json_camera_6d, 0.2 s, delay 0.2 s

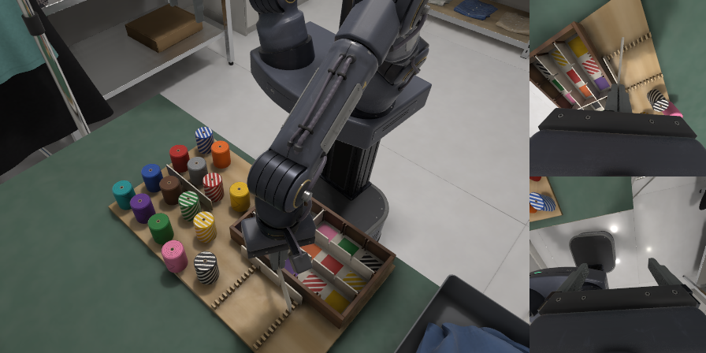R -207 -441 1067, 1 65 76, -66 -56 49, 110. L 23 151 725, 1 65 76, -97 20 -15, 1. Base. Camera 780, -1 -65 -76
{"right": {"position": [-0.207, -0.441, 1.067], "rotation": [-0.747, 0.512, -0.424, -0.665, -0.561, 0.494], "gripper": 0.110}, "left": {"position": [0.023, 0.151, 0.725], "rotation": [0.251, 0.734, -0.632, -0.968, 0.198, -0.154], "gripper": 0.001}, "base": [0.000, 0.000, 0.000]}

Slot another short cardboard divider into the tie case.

{"right": {"position": [-0.207, -0.441, 1.067], "rotation": [-0.747, 0.511, -0.425, -0.665, -0.561, 0.493], "gripper": 0.110}, "left": {"position": [0.050, 0.135, 0.738], "rotation": [-0.052, 0.759, -0.649, -0.999, -0.031, 0.043], "gripper": 0.000}, "base": [0.000, 0.000, 0.000]}
